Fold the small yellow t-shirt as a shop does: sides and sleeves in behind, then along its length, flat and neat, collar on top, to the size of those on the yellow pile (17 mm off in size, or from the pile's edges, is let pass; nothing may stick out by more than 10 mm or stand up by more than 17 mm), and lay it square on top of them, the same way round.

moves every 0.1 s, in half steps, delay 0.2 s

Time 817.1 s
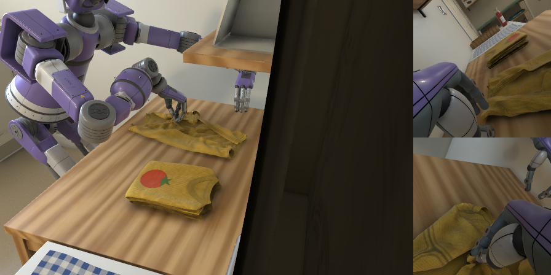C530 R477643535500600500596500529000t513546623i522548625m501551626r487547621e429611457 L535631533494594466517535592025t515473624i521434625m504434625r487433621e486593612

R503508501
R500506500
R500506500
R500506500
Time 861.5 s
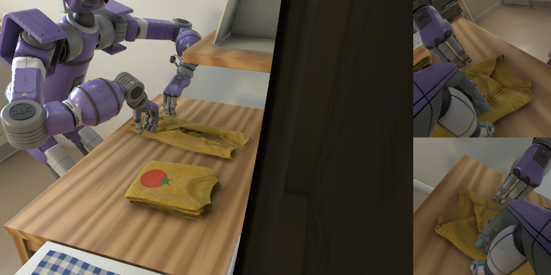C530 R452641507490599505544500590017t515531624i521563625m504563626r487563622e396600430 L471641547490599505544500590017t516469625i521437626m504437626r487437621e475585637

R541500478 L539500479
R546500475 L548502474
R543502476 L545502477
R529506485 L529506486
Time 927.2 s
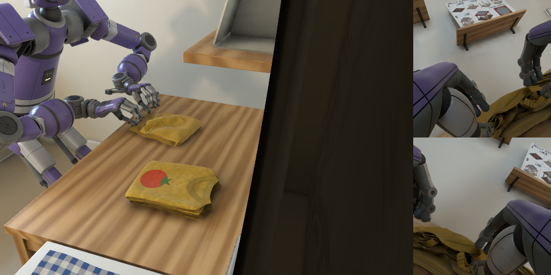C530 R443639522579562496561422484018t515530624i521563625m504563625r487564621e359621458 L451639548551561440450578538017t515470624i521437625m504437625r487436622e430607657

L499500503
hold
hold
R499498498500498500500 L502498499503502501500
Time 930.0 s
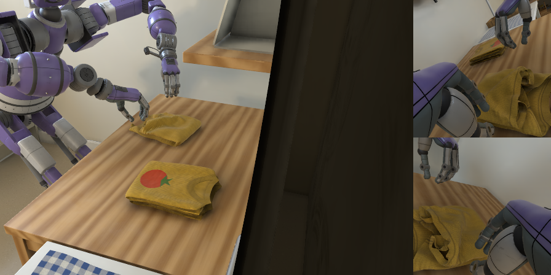C530 R448627502519597516590477537018t515530624i521563625m504563625r487564621e360564443 L470627556499597475474524594017t515470624i521437625m504437625r487436622e440558654

R515484476488484516500e525482511 L534484495519514500500e521508474
R517484480488484516500 L532486496519514500500e523502465
R517486480488486516500 L533486498518514498500e521492462
R517486480488486514500 L533486498518514498500
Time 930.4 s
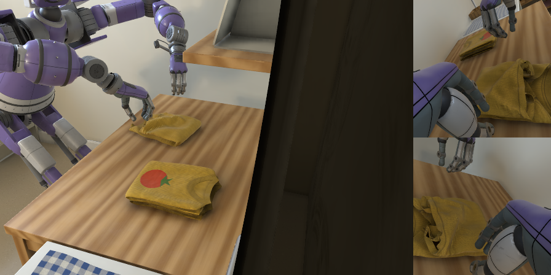C530 R451624497506600508587491548018t515530624i521563625m504563625r487564621e365559445 L477624556496599491485509598017t515470624i521437625m504437625r487436622e444560648

R515486481487486513500 L530486497518514498500
R513488481489488512500 L528488495516512497500
R513488483489488510500 L528486495513512496500
R512490486490490509500 L525490498514510498500
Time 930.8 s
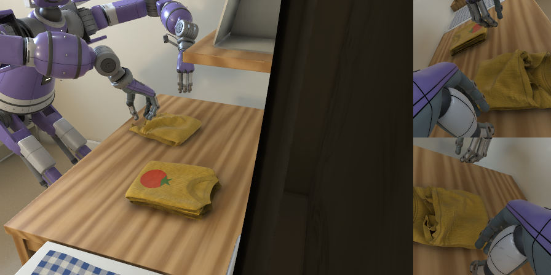C530 R454621492495600499582504557018t515530624i521563625m504563625r487564621e371557448 L483621556497600504495496600017t515470624i521437625m504437625r487436622e448557640

R511490488492492507500 L520492498512508498500
R509492489494492506500 L516492497510508497500
R506494492495494504500 L512494498508506498500
R503498495497498503500 L508496499
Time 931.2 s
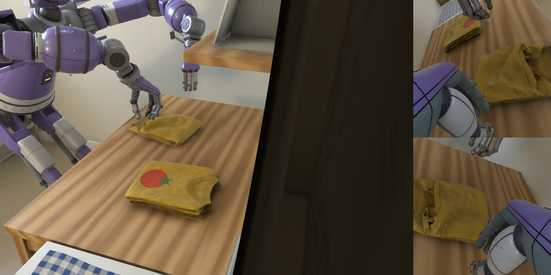C530 R456619489490599493577513562018t515530624i521563625m504563625r487564621e376556450 L488619556500599513502487599017t515470624i521437625m504437625r487436622e451556633

R501498497496498501500 L504498499502500499500
L502500499
R502500499500500500500
hold
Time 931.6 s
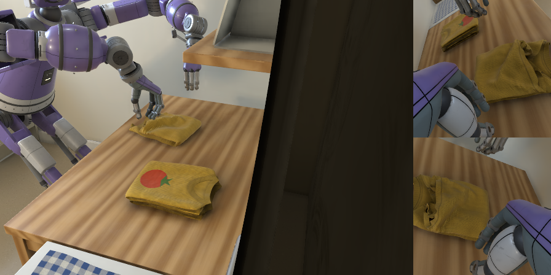C530 R457618488489599490576515563018t515530624i521563625m504563625r487564621e377555451 L489618556500599515503485599017t515470624i521437625m504437625r487436622e451555632

R500500500
R499500503500502500500 L499502496500502500500
R499500504500504500500 L499504490498504501500
R501502508501508502500 L498506480499508503500
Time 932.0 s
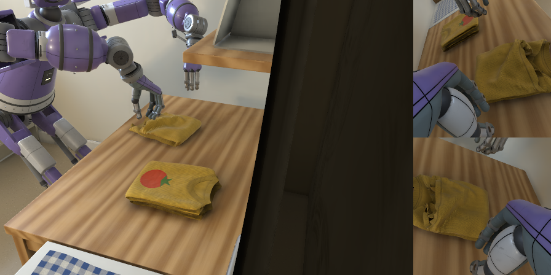C530 R457618488488599491576515563018t515530624i521563625m504563625r487564621e377556451 L489618555501599515504485599017t515470624i521437625m504437625r487436622e451555631

R500504513501512502500 L496510468497512503500e510508472
R499506517499516503500 L493514458495514504500e512510465
R498508521499520504500 L492516450495516504500e513514456
R500508525501524504500e511476513 L492518442496520506500
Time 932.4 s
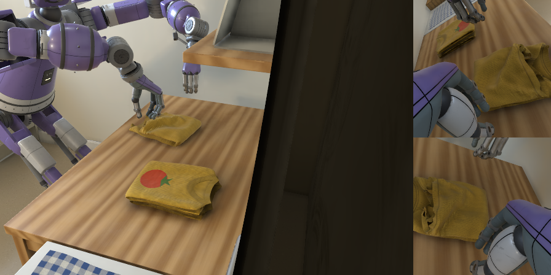C530 R456619491486599491581516556018t515530624i521563625m504563625r487564621e378554452 L488621549499599512512488599017t515470624i521437625m504437625r487436622e453557626

R501510529501528504500e514474517 L492522437494522506500
R502510531499530504500e516482516 L492524435494522506500
R500512534500532506500e519496513 L492524435494522506500
R500510534502534506500e519498513 L492524437494522508500
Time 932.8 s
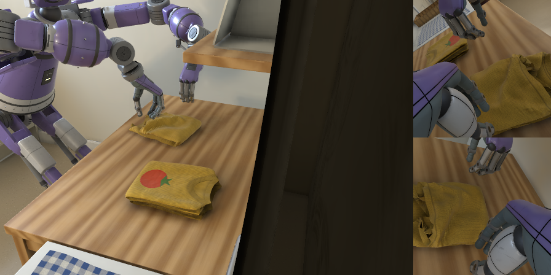C530 R456621497481598495590519539018t515530624i521563625m504563625r487564621e381550455 L487625535496600509528493596017t515470624i521437625m504437625r487436622e457563612

R501512535502534506500e519498513 L491526440496520508500
R500514538502534506500e523506514 L493528446496518506500
R501514537504536505500 L495524453497516503500
R501516535503536503500 L496522468499512503500
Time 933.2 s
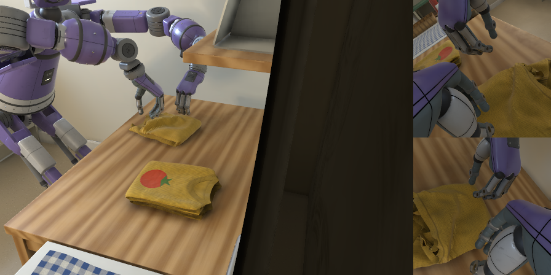C530 R456624505477597501596523515018t515530624i521563625m504563625r487564621e385550458 L485630522492599506543498590017t515470624i521437625m504437625r487436622e457571595

R500514534503534503500 L497522478499508503500
R500514534504532505500 L498522488
R500516532504530505500 L498522494
R501518529503528503500 L499524498
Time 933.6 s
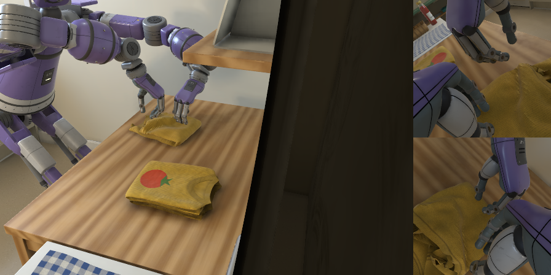C530 R456627513475596510596526491018t515530624i521563625m504563625r487564621e391549463 L484635517490599506549500587017t515470624i521437625m504437625r487436622e455576586

R500518527503526503500 L500524500
R499516523503522503500e519496521 L503524501
R499516517503518501500 L503524501
R500516513502512499500 L500524500
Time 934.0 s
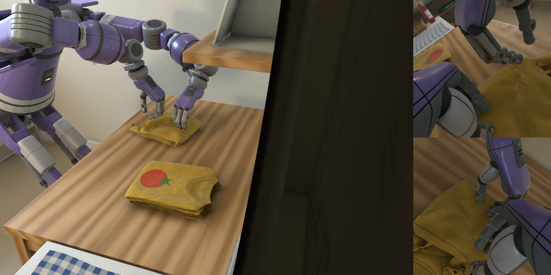C530 R456630519475595517592529473018t515530624i521563625m504563625r487564621e396549467 L484640517491599505548500587017t515470624i521437625m504437625r487436622e454579585

R499516509501508502500 L500520500
R499516504 L500514500
R499516503500502500500 L500510500
R498520501 L499506498
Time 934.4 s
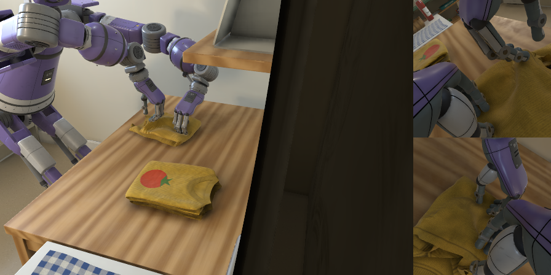C530 R456634521475595519590530467018t515530624i521563625m504563625r487564621e398550469 L484645517491599506548500587018t515470624i521437625m504437625r487436621e454582584

R498522501 Li500499500
R500524500 L500502500
R500524500
R500522500
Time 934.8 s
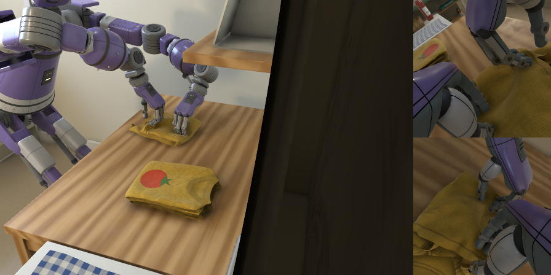C530 R456638522476595520589530467018t515530624i521563625m504563625r487564621e399553469 L484645517491599505548500587018t515470624i521437625m504437625r487436621e453583584

R501520502 Lr501500500
R501516502 Lm500499501
R498512501
Li501500500
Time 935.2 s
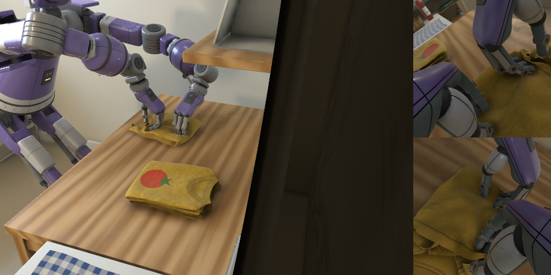C530 R456643522476595520590530467018t515530624i521563625m504563625r487564621e400556470 L484645517491599505548500587018t515470624i521437625m504437625r488436621e453583584

R496504499m500501500
R496502501 Lr500499500
R494502502
R493502504e501494504 Li500499501r499499500
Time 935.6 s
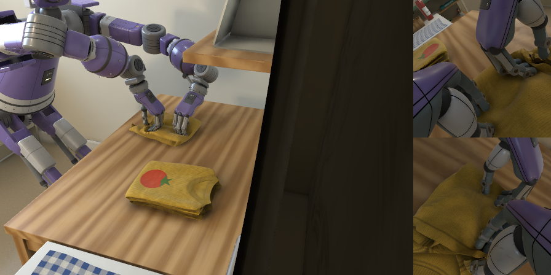C530 R455644522476595520590530467018t515530624i521563625m504563625r487564621e400556469 L484645517491599505548500588018t515470624i522437625m504437625r488436621e453583584

R493502504
R491500505m500500501 Lr499500501
R490500503i501500500
R490502503 Li499500500
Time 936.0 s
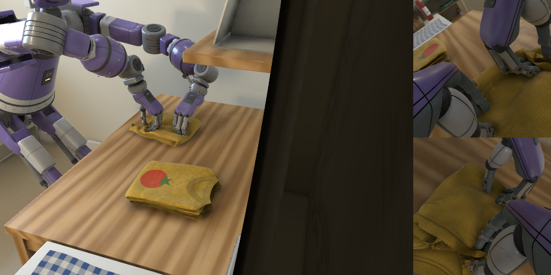C530 R453644523476595520590530467019t515530624i521563625m504564625r487564621e400555470 L484645517491599505548500588018t515470624i521437626m504437626r487436622e454583584

R491502505
R493502504 Lr501500499
hold
Rm500500499
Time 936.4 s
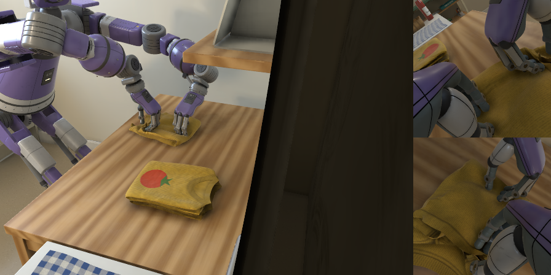C530 R452644524476595520590530467019t515530624i522563625m504564626r487564621e400555469 L484645517491599505548500587018t515470624i521437626m504437626r487436622e454583584

Ri499500500 Li500499499
Rm501499499
hold
Lm501500499
R496500501
R492500502 Li501500501r499500501
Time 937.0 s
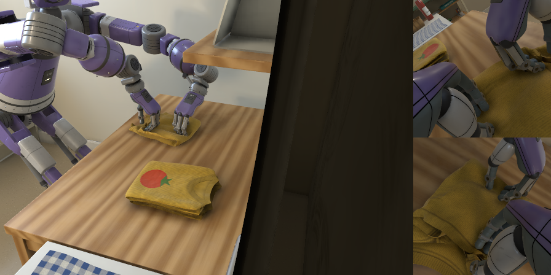C530 R452644524476595520590530467018t515530624i521563625m505563625r487564621e400555469 L484645517491599506548500588018t515470624i521436625m504437625r488436621e453583584

R491500505m499500500
R489500506 Lm499500501
R489502506
R489502504m500499500
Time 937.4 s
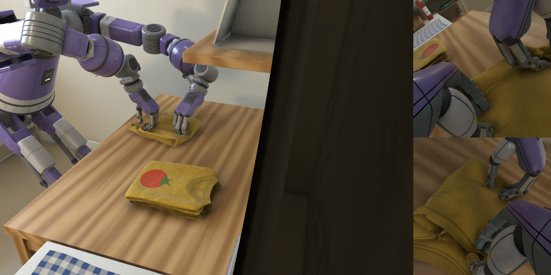C530 R450644524476595520590530467019t515530624i521563625m504564625r487564621e399555469 L484645517491599505548500587018t515470624i522436626m505437625r487436622e453583584

R489502504m500498500
R490500503 Li499500500
R491502505m500497500
R489502506 Li499501500m500499500r500500499
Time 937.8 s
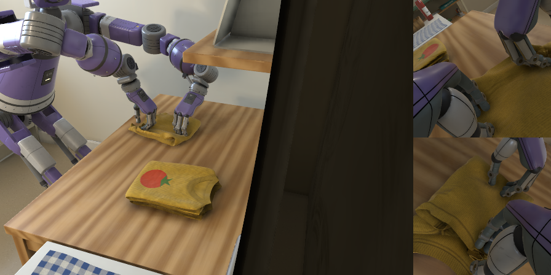C530 R448644525476595520590529467020t515530624i521564625m504565626r487564621e399555469 L484645517491599506548500587018t515470624i522436626m504437625r487436622e454583584

R489502504m500496499
R490502503 Lr501500499
R492500502i501499500 Li500500499
R492496502m500496499 Lr500500501
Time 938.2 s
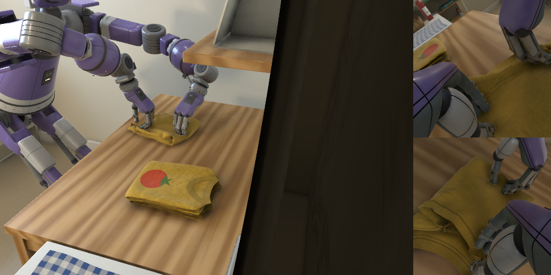C530 R446644526476595520590529467019t515530624i521564625m504564626r487564621e399555469 L484645517491599506548500587017t515469624i521437626m504436625r487436621e453583584

R494490502e496484501 Lt499501501
R494484502m500499500
R494480502i499500500m500501500
R496480501m500503500
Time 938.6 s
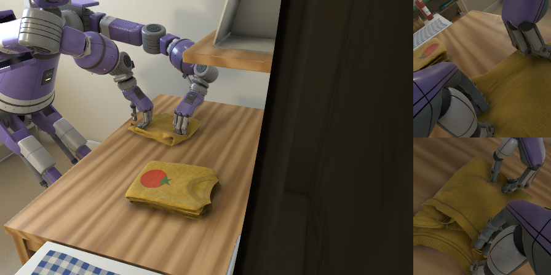C530 R444642527476595520590530467017t515530624i522563625m504560625r487564621e398552469 L484645517491599505548500588018t515469625i521437625m504436625r487436622e453583584

R498482501 Lt499501500i501500501
R498486501
R498492501
R500496500 Li500499500
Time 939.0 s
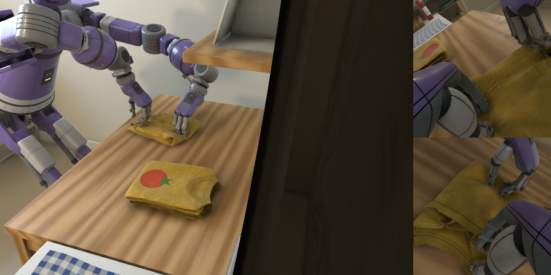C530 R443638527476595520589530467018t515530624i521563625m504563625r487564621e397550468 L484645517491599506548500588017t515469625i521437625m504436625r487437622e453583584

Lt499501499
hold
hold
R501496496 L500496500
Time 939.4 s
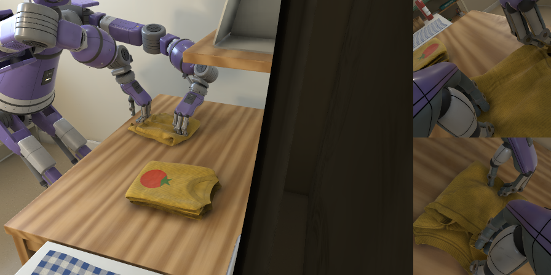C530 R443637527476595520589530467018t515530624i521563625m504563625r487564621e397550468 L484645517491599506548500588018t515469624i521437625m504436625r487437622e453583584

R503490491499498498500 L501492502t500501500
R505486484499496496500 L501484502
R508484479498496494500 L501480502
R509486476498494494500 L501478502500498500500
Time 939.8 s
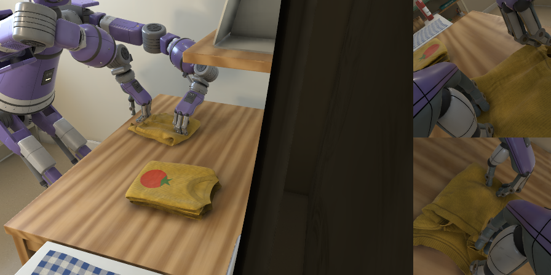C530 R444635525477595519590528468018t515530624i521563625m504563625r487564621e395549467 L484644517491599506548500588019t515470624i521436625m504436625r487436622e454581585

R514488477498494494500 L499478504t500499500
R519494479498494494500 L501480504500498500500
R523500480498492494500 L501486504500498500500
R529502478498490492500e497502497 L502492508500496500500
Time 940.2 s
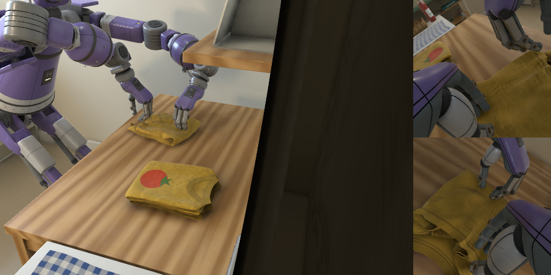C530 R447633520480597517593524472018t515530624i521563625m504563625r487564621e392548464 L484639517491599505547500588018t515470624i521436625m504436625r487436622e455579587

R535502478497490490500 L506498511500494500500
R541502476497490490500 L509498514500492500500
R546504473499488490500 L509498516500490500500
R548504474499486490500 L510498518500488500500
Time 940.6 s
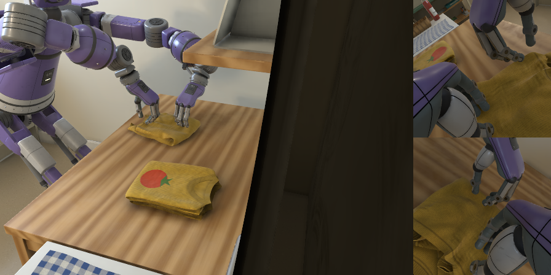C530 R455634515485598513596518478018t515530624i521563625m504563625r487564621e392550463 L485638520491599505543500590018t515469624i521436625m504436625r487436622e456578591

R550504473498486488500e503514497 L510500518501488502500
R551504475498488488500e506514500 L509500514498492501500
R548506474498488488500e509514503 L507500508498494501500
R545506477501488489500
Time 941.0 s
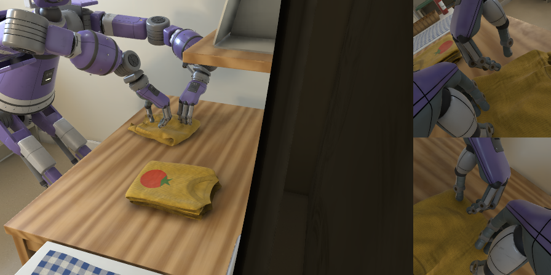C530 R466634509492599511599510488018t515530624i521563625m504563625r487564621e392553462 L487638523490599504536500593018t515469624i521436625m504436625r487436622e457577596

R541506478501488491500 L500502500
R536506482499492492500
R531506486499494492500 L500504500
R522506489500494494500 L500504500
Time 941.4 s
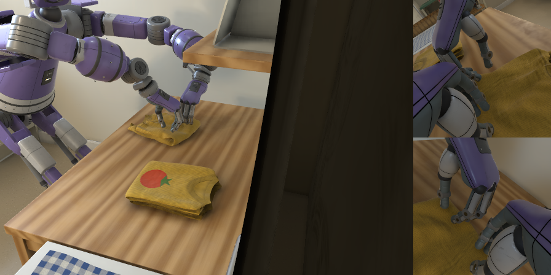C530 R476636505497599511600503496018t515530624i521563625m504563625r487564621e394557463 L488638523490599503535500594018t515469624i521436625m504436625r487436622e457577597

R512506492 L500504500
R505510496 L500508500
R502516499 L500512500
R500520500 L500516500
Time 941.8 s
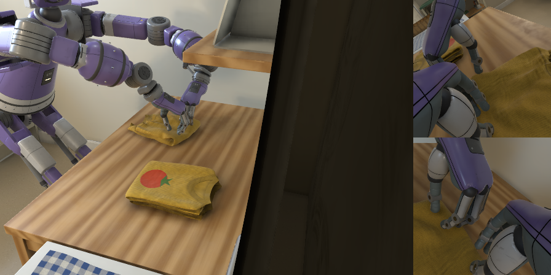C530 R479637503500599511600500499018t515530624i521563625m504563625r487564621e395559463 L488639524490599503535500594018t515469624i521436625m504436625r487436622e457578597

R500524500e505510503 L500520500
R501526502e505510503 L500522500
R500524500e507510502 L500520500
R500520500 L500516500
